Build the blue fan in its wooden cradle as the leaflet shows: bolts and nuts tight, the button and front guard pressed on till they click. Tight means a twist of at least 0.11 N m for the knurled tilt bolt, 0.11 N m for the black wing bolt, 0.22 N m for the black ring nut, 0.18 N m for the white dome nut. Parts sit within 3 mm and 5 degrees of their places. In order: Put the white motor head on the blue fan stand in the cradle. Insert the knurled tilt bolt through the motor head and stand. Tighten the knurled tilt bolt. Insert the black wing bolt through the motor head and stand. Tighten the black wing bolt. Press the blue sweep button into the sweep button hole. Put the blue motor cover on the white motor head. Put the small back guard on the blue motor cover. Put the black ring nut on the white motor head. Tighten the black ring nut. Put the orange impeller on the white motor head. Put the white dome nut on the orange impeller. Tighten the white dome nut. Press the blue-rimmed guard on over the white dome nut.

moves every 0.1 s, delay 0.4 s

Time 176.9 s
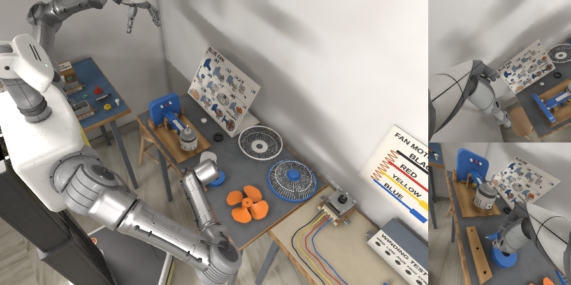C551 R492765438479596516525490596006t516535634i517566635m507549568r489546561e506705319 L430658538500600500418500443104t509510633i525388635m507387635r489387631e331651537

R501506511501520524500t501518494
R502507511501520524500t501518494
R502509512501520524500t501518494
R501510513501520524500t501518494
R499512516501520524500t501518494
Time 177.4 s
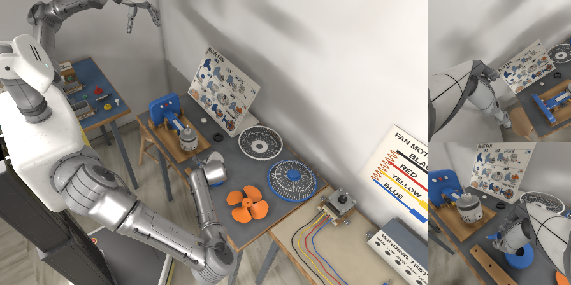C551 R492766445447579530558507581006t516535634i517566635m507549568r489546561e501713320 L430658538500600500418500443104t509510633i525388635m507387635r489387631e331651537

R498512518501518522500t501518494
R495508517501512514500t501518494
R494503514t501518494
R495500508t501518494
Rt501518494
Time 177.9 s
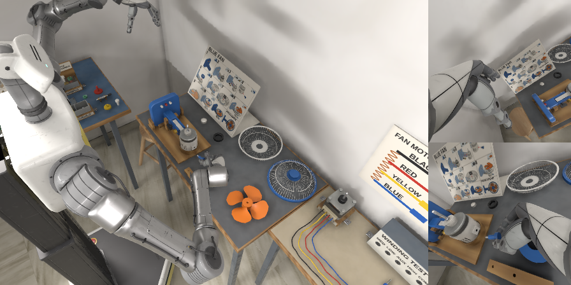C551 R492770453432551553573536558006t516535634i517566635m507549568r489546561e491727325 L430658538500600500418500443104t509510633i525388635m507387635r489387631e331651537

Rt501518494
Rt501518494
Rt501518494
Rt501518494
Rt501518494
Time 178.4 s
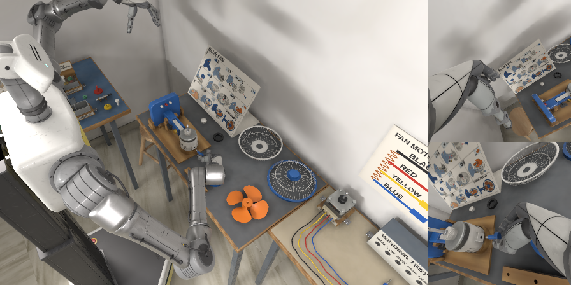C551 R490772459433545558574542553006t516535634i517566635m507549568r489546561e488731328 L430658538500600500418500443104t509510633i525388635m507387635r489387631e331651537

R498499501t501518494
R497499502500501500500t501518494
R496499503t501518494
R495499503499502500500t501518494
R496500503t501518494
R496499504t501518494
R496499504t501518494
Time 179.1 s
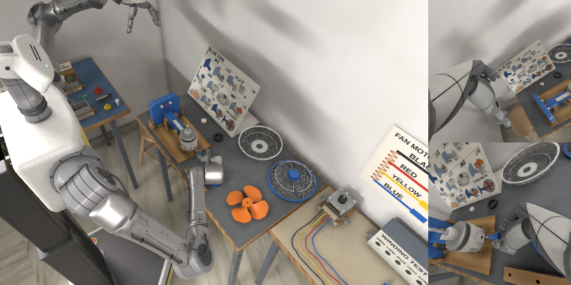C551 R489772460433545559574542552006t516535634i517566635m507549568r489546561e487732329 L430658538500600500418500443104t509510633i525388635m507387635r489387631e331651537

R496499504t501518494
R496499503t501518494
R496499503t501518494
R496499504t501518494
R496499504t501518494
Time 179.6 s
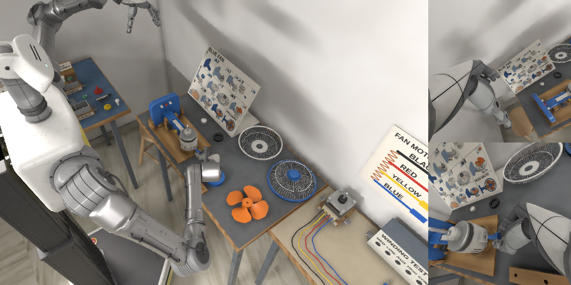C551 R487772462434546559575543551006t516535634i517566635m507549568r489546561e485734331 L430658538500600500418500443104t509510633i525388635m507387635r489387631e331651537

R496499504t501518494
R496499503t501518494
R496499503t501518494
Rt501518494
R500499499t501518494
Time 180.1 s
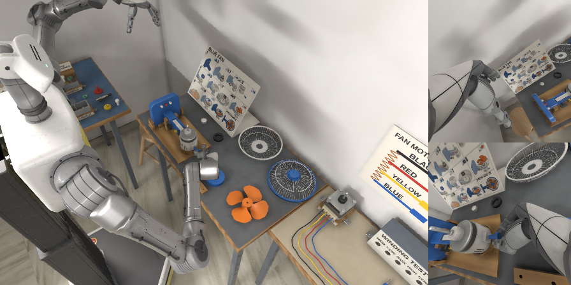C551 R485772465434546559575542551006t516535634i517566635m507549568r489546561e484735333 L430658538500600500418500443104t509510633i525388635m507387635r489387631e331651537

Rt501518494
Rt501519494
R499499499t501519494
Rt501519494
R499499499t501519494
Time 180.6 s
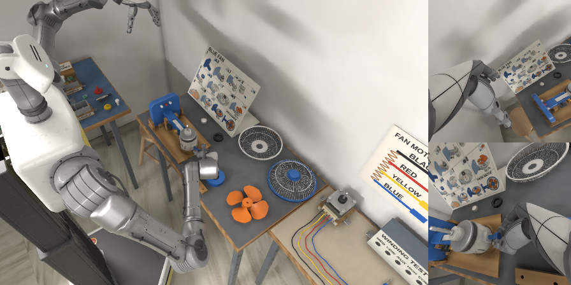C551 R485772465434546559575542551006t516535634i517566635m507549568r489546561e484735334 L430658538500600500418500443104t509510633i525388635m507387635r489387631e331651537

R499499498t501515495i503485495
R502498494t500506498i501494498
R507495489t500499500i499500500
R513489481501500499500i499500500
R518485475500499498500
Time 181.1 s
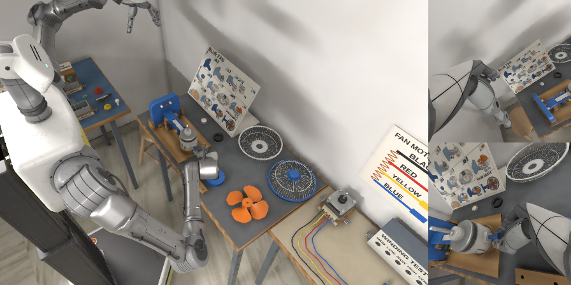C551 R485772465434546559575542551006t516535634i517566635m507549568r489546561e484735334 L430658538500600500418500443104t509510633i525388635m507387635r489387631e331651537

R517487476499491490500t500497500i500502500m500500502r500499503
R514491483497483482500t499494500i500506500m500497505r500499506
R511495488496479477500t499491500i500509500m499500506r500497507
R510496489496478476500t498489500i499511500m499497506r500499506
R509497488496477475500t498489500i500511500m499500507r500499505
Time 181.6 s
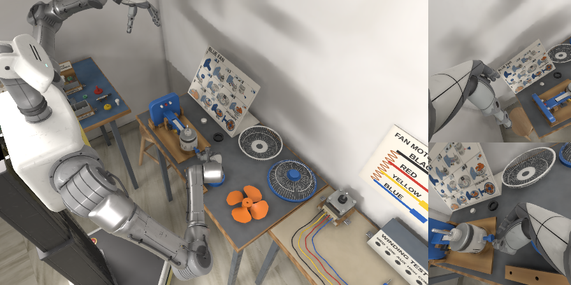C551 R492767456434550556575538554008t516534634i516567635m507549568r489546561e490729326 L430658538500600500418500443104t509510633i525388635m507387635r489387631e331651537

R509497487496477476500t498489500i500511500m500500506
R511497484496478476500t498489500i500511500
R512497483496479477500t498489500i500511500
R510498484496479476500t498489500i500511500m500500501
R508498487496478476500t498489500i500511500e515474505
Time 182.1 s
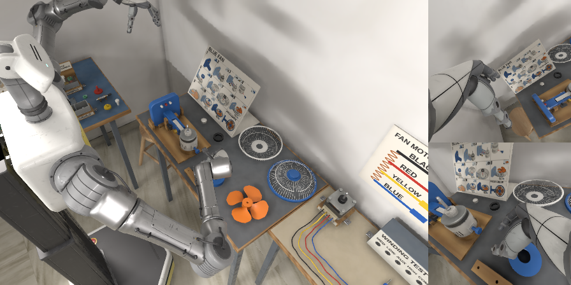C551 R497767449446580528560513579030t513519634i516583635m506546578r489543571e504712326 L430658538500600500418500443104t509510633i525388635m507387635r489387631e331651537

R506498488496478476500t498489500i500511500
R506498488496478477500t498489500i500511500
R505500489497483482500
R505499490498489488500
R504500492498494493500
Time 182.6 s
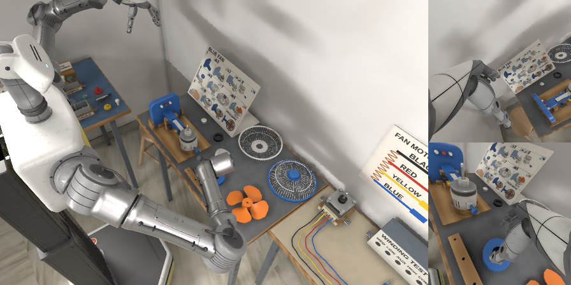C551 R504767441479598506527500596057t510501634i516601636m507547580r489543571e511699327 L430658538500600500418500443104t509510633i525388635m507387635r489387631e331651537

R502499495499496496500
hold
hold
R499500499500500500500
hold
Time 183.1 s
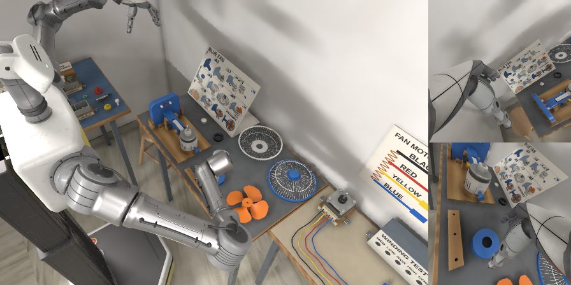C551 R507767437500600500508500600068t509494634i516609635m507547580r489543571e513695326 L430658538500600500418500443104t509510633i525388635m507387635r489387631e331651537

hold
R500499499
R500500499
R500508499
R499518499
R500526498
R500529498
R499525498
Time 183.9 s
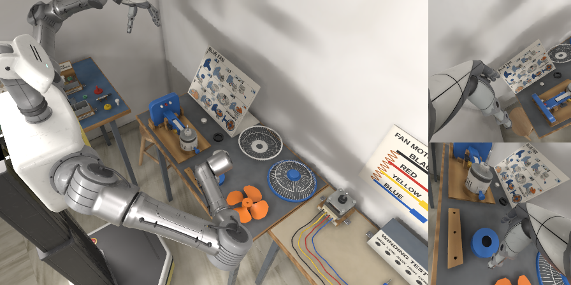C551 R507768437500600500507500600068t509494634i516609635m507547580r489543571e513695326 L430658538500600500418500443104t509510633i525388635m507387635r489387631e331651537

R500517499500500499500
R500508499
hold
hold
Ri500501500
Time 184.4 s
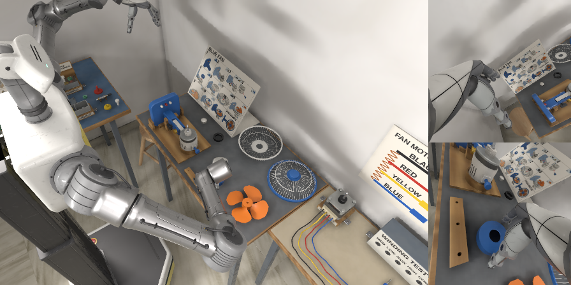C551 R507781436500600500507500600068t509494634i516609635m507547580r489543571e510703327 L430658538500600500418500443104t509510633i525388635m507387635r489387631e331651537

Rt501504500i500497500
Rt501507500i500494500
Rt502510500i500491500
Rt502509500i500490500
Rt500502500i500497500
Rt500508501i501491501m500500498r500500498
Rt500517500i501483501m500500496r500500497
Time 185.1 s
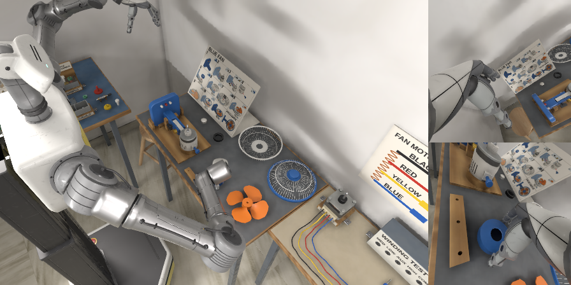C551 R507782436500600500507500600059t510499634i516603636m507547580r489543571e509704327 L430658538500600500418500443104t509510633i525388635m507387635r489387631e331651537

Rt501522499i501479500r500500497
Rt501521499m500500497r500500497
Rt501522499i501478499m500500497r500500497
Rt501521499m500500497r500500497
Rt501521499m500500497r500501497
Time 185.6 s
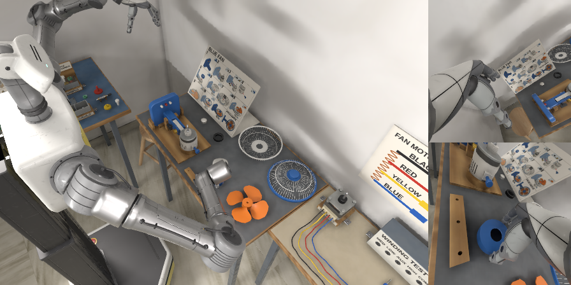C551 R508782436500600500507500600051t511504634i517597636m507547577r489543569e509704327 L430658538500600500418500443104t509510633i525388635m507387635r489387631e331651537

Rt501522499m500500497r500501497
Rt501522499m500500497r500501497
Rt501522499i501479499m500500497r500501497
Rt501522499m500501497
R500499499t501522499r500501499
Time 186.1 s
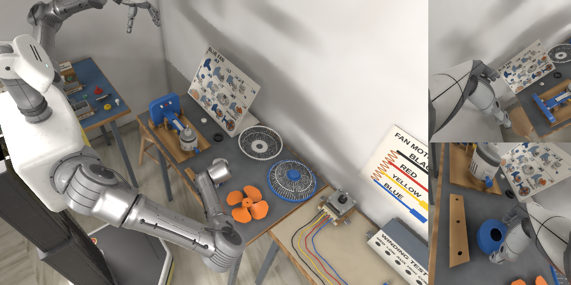C551 R508782436500600500507500600051t511505634i517597636m507547573r489544564e509704327 L430658538500600500418500443104t509510633i525388635m507387635r489387631e331651537

Rt501522499m500501498r500501499
Rt501522499
Rt501522499
R499494499t501522499
R499484499t501522499
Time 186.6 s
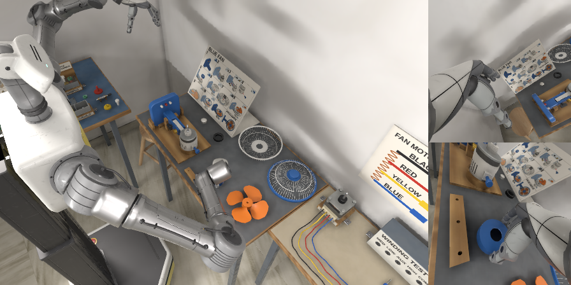C551 R508782436500600500507500600051t511505634i517597636m507548568r489546560e509704327 L430658538500600500418500443104t509510633i525388635m507387635r489387631e331651537

R498471501t501522499
R495458505t501522499
R490450511t501522499e514473509
R485446520t501522499e514475519
R480447527t501522499e513478527
R476448531t501522499e512481533
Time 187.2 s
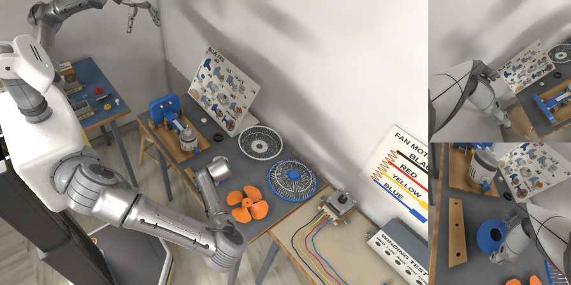C551 R507774437501600500507500600051t511505634i517597636m507548567r489546560e512698327 L430658538500600500418500443104t509510633i525388635m507387635r489387631e331651537

R474451533t501522499e510483540
R472455535t501522499e508484544
R470463539t501522499e504489550
R466475544t501522499e498498557
R464488547t501522499e492504561
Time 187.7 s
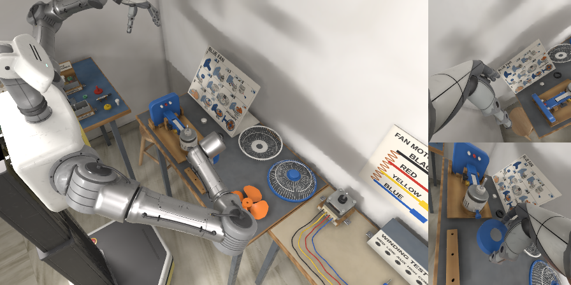C551 R498747449501600500508500600051t511505634i517597636m507548567r489546560e518688340 L430658538500600500418500443104t509510633i525388635m507387635r489387631e331651537

R464499547t501522499e487509558
R470510539t501522499e485514546
R482524522t501522499e486521525
R493529508t501522499e490522508
R499524499t501522499e494517498
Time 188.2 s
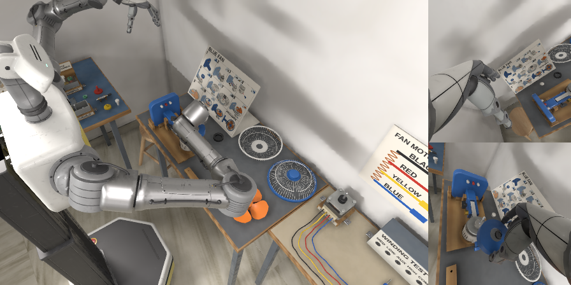C551 R482734472500600499508501600051t511505634i517597636m507548567r489546560e516686369 L430658538500600500418500443104t509510633i525388635m507387635r489387631e331650537

R500513498t501522499
R500506498t501522499
Rt501522499
Rt501522499
Rt501522499
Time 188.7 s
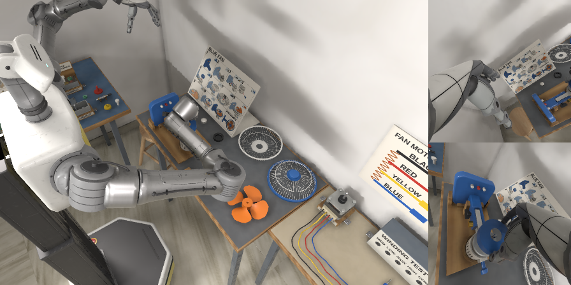C551 R475745481500600499507501600051t511505634i517597636m507548567r489546560e512694375 L430658538500600500418500443104t509510633i525388635m507387635r489387631e332650537

Rt501522499
Rt501522499
Rt501522499
Rt501522499
R500504499500500501500t501522499
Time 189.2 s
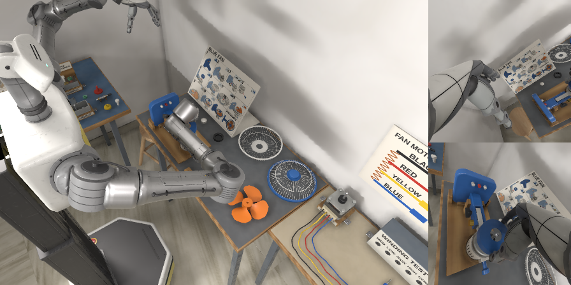C551 R475746481500600500507500600051t511505634i517597636m507548567r489546560e512695375 L430658538500600500418500443104t509510633i525388635m507387635r489387631e331651537

R501511498499500502500t501522499
R501514498499500502500t501522499
R500513498t501522499
R499512498t501522499
R499511499t501522499
R500511499t501522499
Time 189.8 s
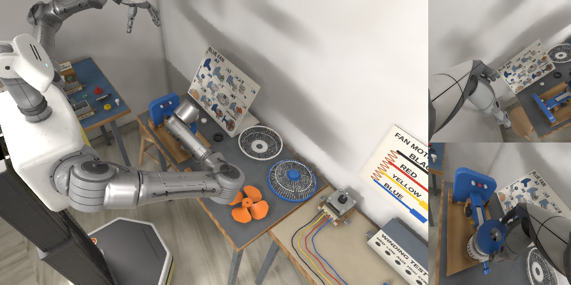C551 R475749481499600499507501600051t511505634i517597636m507548567r489546560e511697375 L430658538500600500418500443104t509510633i525388635m507387635r489387631e331651537

R500512498t501522499
R500511498t502522499
R499509499t502522499
R499505499t501522499
Rt502522499
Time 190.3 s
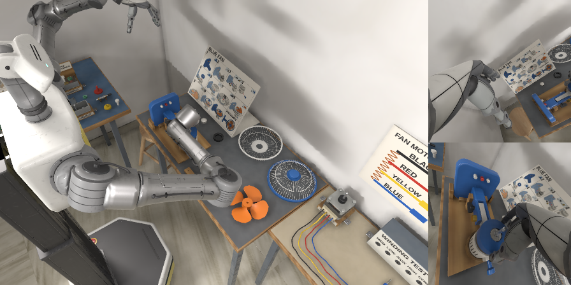C551 R475755481498600499507502600051t511505634i517597636m507548567r489546560e509701374 L430658538500600500418500443104t509510633i525388635m507387635r489387631e331651537

R500500498t502522499
Rt502522499
Rt501517500i500483500
Rt500507500i500494500
R500499498t500499500i500501500
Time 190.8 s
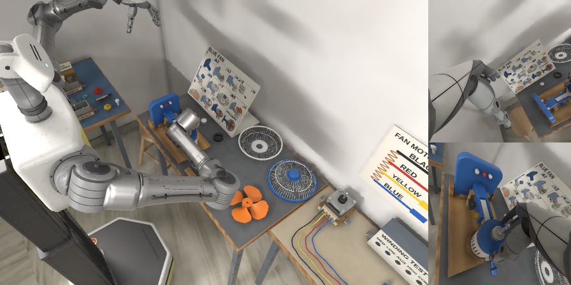C551 R475759481498600499507501600051t511505634i517597636m507548567r489546560e508703374 L430658538500600500418500443104t509510633i525388635m507387635r489387631e331651537

hold
R500497499t500499500
R499489499t500499500i500500501
R499478499t499498500i500502500
R500463499t499494500i500506500m500499503r500499503e510476505
R502452498501501500500t500501500i500501500m500499513r500497511e513469504
R516454495503505499500t501506500i500495500
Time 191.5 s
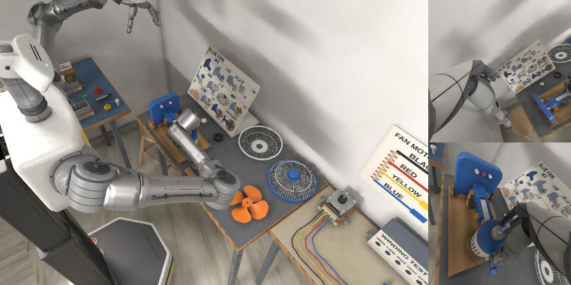C551 R475757481498600499507502600055t511503634i516600636m507548567r489546560e509702374 L430658538500600500418500443104t509510633i525388635m507387635r489387631e331651537

R533465492506511498500t502510500i500490500
R547484489511519497500t502510500i500490500
R552500486514524496500t502510500i500490500
R554513485514524495500t502510500i500490500
R556519487513522494500t502509500i500490500
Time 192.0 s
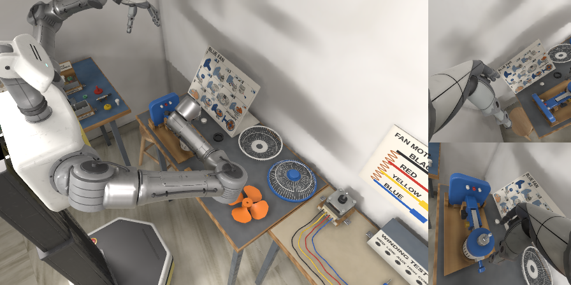C551 R482738480500600503515497599050t511506634i516597636m507547580r489543571e514691371 L429658539500600500418500443104t509510633i525388635m507387635r489387631e332651537

R555526488511521493500t502509500i500489500
R553531488510521491500t501508500i500489500e480536483
R551535488511522490500t501507500i500494500e475539490
R548537488511523489500t500499500e471541496
R542535489509521490500t500503499i500492498m500500499e472535502
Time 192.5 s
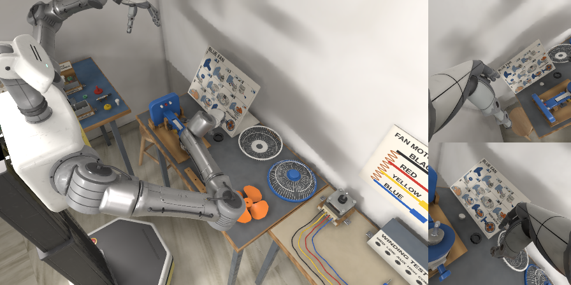C551 R510743475513596523550473582028t514520634i516581636m507547580r489543571e509707355 L430658538500600500418500443104t509510633i525388635m507387635r489387631e331651537

R534530491507516492500t500499500i500497500m500499500e478526506
R524520494505510494500t501504500m500500501e486515505
R515513496503505497500t500503500i500498500m500500501
R507506498t501512498i501488497m500500497r500501498
Rt500501500i499501500m500500499r500500501
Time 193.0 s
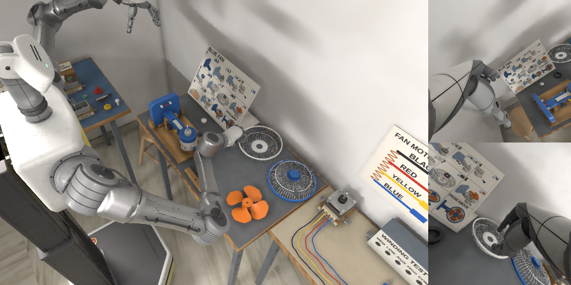C551 R535759470537588529569453555017t515526634i517571635m507547580r489543571e498723353 L430658538500600500418500443104t509510633i525388635m507387635r489387631e331651537

Rr500500501
Rm500500502
hold
R500499498i500501500
hold
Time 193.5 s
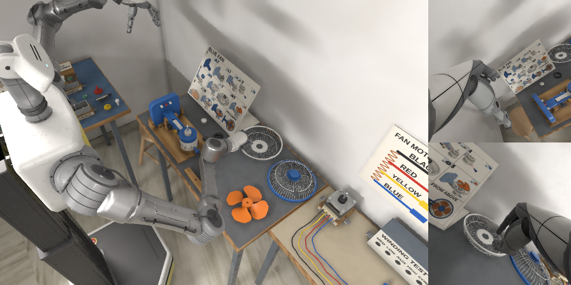C551 R539763469540587529570450551011t515530634i516570635m507547579r489543571e496725353 L430658538500600500418500443104t509510633i525388635m507387635r489387631e331651537

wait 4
R500509499
R500519499500501499500
R500528499
R500529500
R500524499e493506506
R499516499
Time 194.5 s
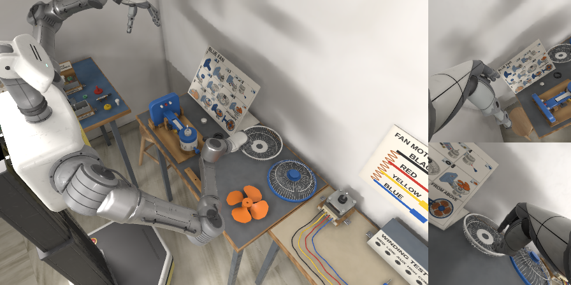C551 R539765469540587529570450551015t515528634i516573636m507547580r489543571e494727353 L430658538500600500418500443104t509510633i525388635m507387635r489387631e331651537

R500507498
hold
R500499499
Rt500501500i500498500
R499499499t500504500i500494500
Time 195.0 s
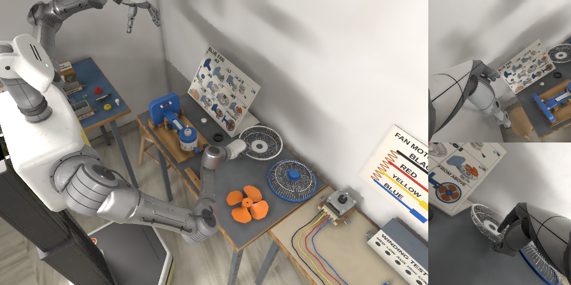C551 R539777469541586529570450550015t515528634i516573636m507547580r489543571e490731356 L430658538500600500418500443104t509510633i525388635m507387635r489387631e331651537

hold
Rt501504501i501494500
Rt501503500i501494500
Rt501504500i501494500
Rt501505500i500494500
Ri501494500
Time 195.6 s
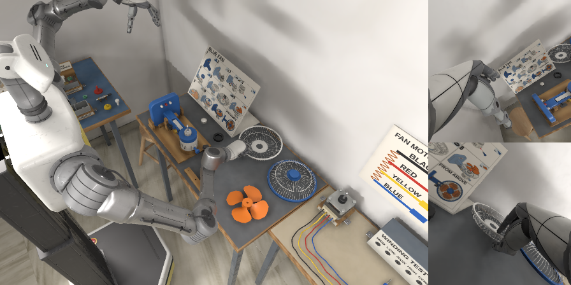C551 R539778469541586529570450550009t515532634i516567636m507547580r489543571e490731356 L430658538500600500418500443104t509510633i525388635m507387635r489387631e331651537

Rt501504500i501494500
Rt501505500i500497500
Rt501505500i500500499
Rt500501500i500497499
Rt502517493i504478491m500500498r500500498
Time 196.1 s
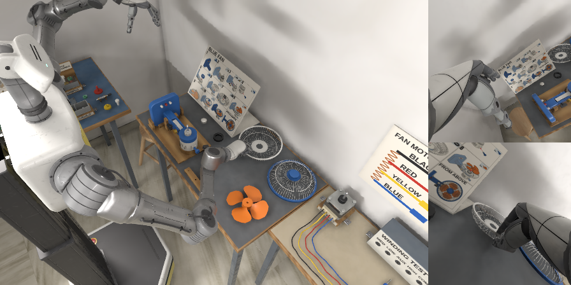C551 R539778469541586529570450550000t516538634i518559636m507547580r489543571e490731355 L430658538500600500418500443104t509510633i525388635m507387635r489387631e331651537

Rt505535482i508463479m500500496r500500497
Rt507547470i510456468r500500497
R500497499t507546471i510459470m500500496r500500497
R500488499t507546471i510459470m500500497r500500497
R499477498t506544473i510457469m500500497r500500497
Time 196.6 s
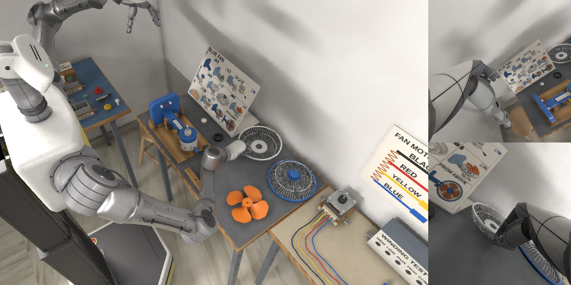C551 R539778469541586529570450550000t517540634i518554635m507547579r489543570e490731355 L430658538500600500418500443104t509510633i525388635m507387635r489387631e331651537

R496463494t506543474m500500497r500500497e512489491
R492454488t506542474m500500497r500501497e515486486
R486449479t506542474m500500497r500501497e514487478
R480450471t506542474m500500497r500501497e511489473
R476453465t506542474m500501497r500501498e509490470
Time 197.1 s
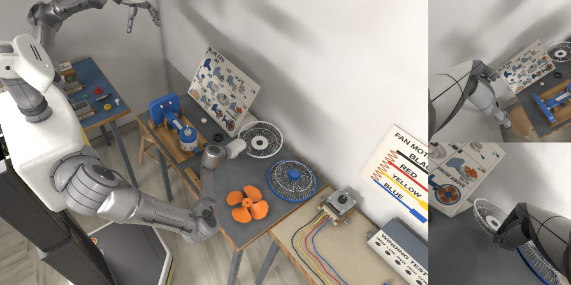C551 R539772469541586529570450550000t517543633i518554635m507547574r489544566e493728353 L430658538500600500418500443104t509510633i525388635m507387635r489387631e331651537

R474455463t505542474i510455468e507490470
R471457463t505542474r500502499e505491474
R468458466t505542474m500501499e503492479
R460462472t505542474e500497490
R453466480t505542474e497504504
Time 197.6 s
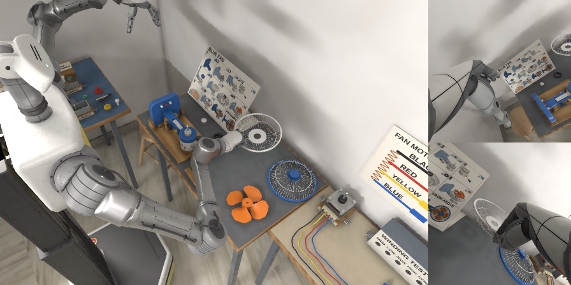C551 R530747456541586529570449550000t517543633i518554635m507548569r489545561e499722339 L430658538500600500418500443104t509510633i525388635m507387635r489387631e331651537

R445475492t505541474e493513522
R442484503t505541474e488519537
R440494514t505541475e482523549
R440500521t505541475e477523555
R441504524t505541475e467526555
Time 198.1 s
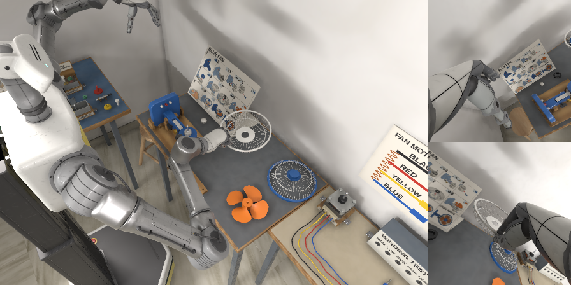C551 R510728443541586530570449550000t518544633i518555635m507549568r489547560e498723336 L430658538500600500418500443104t509510633i525388635m507387635r489387631e331651537

R442505525t505541475i510454467e446536549
R442506525t505541475e439535544
R444505523t505541475
R451504520t505541475
R460504517t505541475e459512524
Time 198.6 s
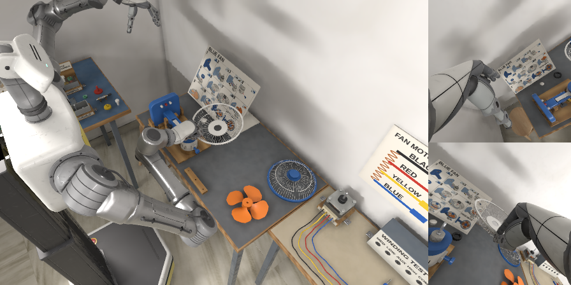C551 R480726452541586529570449550000t518544633i518555635m507549568r489547560e481737362 L430658539500600500418500443104t509510633i525388635m507387635r489387631e332651537

R473502511t505541475e462512513
R483500506t505541475e473509506
R492499502t505541475
Rt505541475
Rt505541475
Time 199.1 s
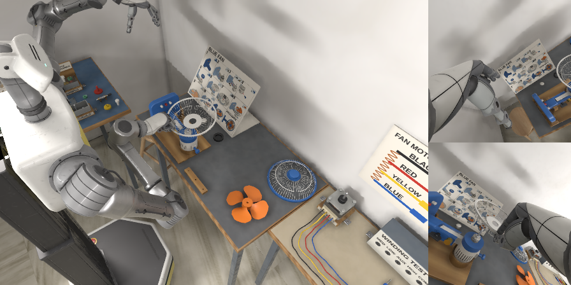C551 R455729463541586529570450550000t518544633i518555635m507549568r489547560e458746377 L430658539500600500418500443104t509510633i525388635m507387635r489387631e332651537

Rt505540475
Rt505540475
Rt505540475
R500499499500500500500t504540476
R500499501496500504500t504540476
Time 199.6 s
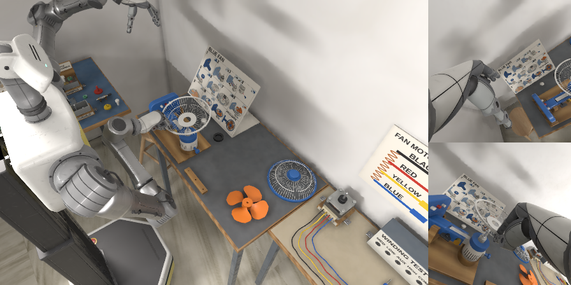C551 R452729465541586529570450550000t518544633i518555635m507549568r489547560e455746377 L430658538500600500418500443104t509510633i525388635m507387635r489387631e332651537

R500501504492500507500t504540476
R499508503494500506500t504540476i510453466
R499516500t504540476
R500521498t504540476
R500522497t504540476
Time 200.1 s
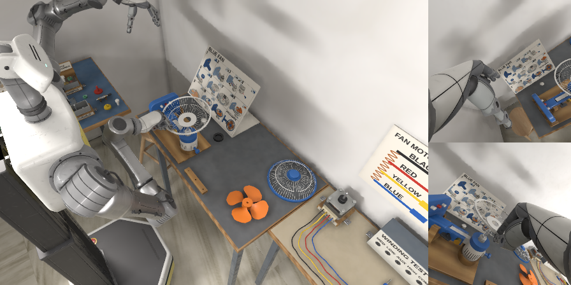C551 R452730465538589525572454552000t518544633i518555635m507549568r489547560e453746380 L430658538500600500418500443104t509510633i525388635m507387635r489387631e332651537

R500522498t504540476e503503488
R499521499t504540476
R500518499t504540476
R499514499t504540476
R500511498t504540476
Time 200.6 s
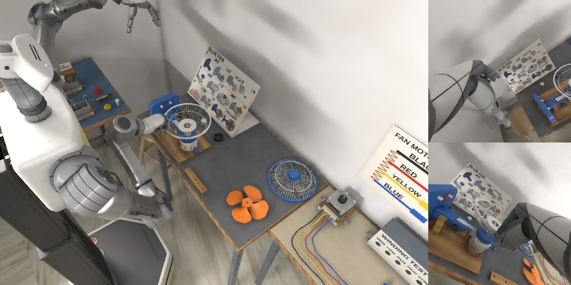C551 R452739466534591522574459554000t518544633i518555635m507549568r489547560e452748375 L430658538500600500418500443104t509510633i525388635m507387635r489387631e332651537

R500510498t504540476
R500509498t504540476
R500507499t504540476
R499504499t504540476
Rt504540476i511453465
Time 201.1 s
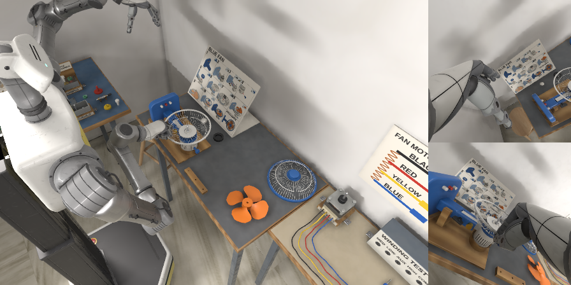C551 R452748466535591522574459554000t518544633i518555635m507549568r489547560e452750370 L430658538500600500418500443104t509510633i525388635m507387635r489387631e332651537

Rt504540476
Rt504539476
Rt502531485i508462477
Rt500511496i502486494
R500498498t500500499i500501500
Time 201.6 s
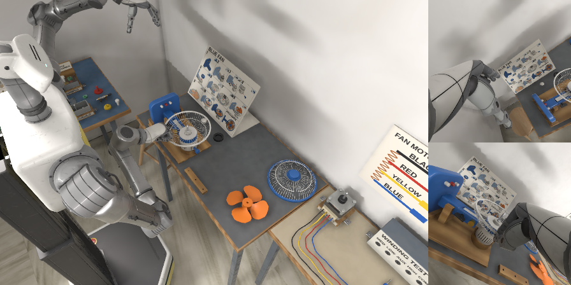C551 R452751466535591522574459554000t518544633i518555635m507549568r489547560e451750369 L430658538500600500418500443104t509510633i525388635m507387635r489387631e332651537

Rt500500499
R499498498i500501500
R499498499t500499500
R499496499t500498500i500502499
R500487498t499493501i499508499m500499503r500499503e503497508
